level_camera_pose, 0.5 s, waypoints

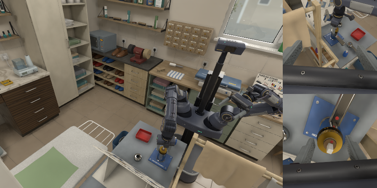R 224 879 619, 0 100 0, 100 0 -4, 61. L 569 565 690, -80 53 -29, -34 0 94, 110. Base. Camera 993, 5 58 81, 100 -9 0
R556720405500600500600500496061 L642641422420553471466500594110 B500500500

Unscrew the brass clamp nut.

R556720405500600500544500410061
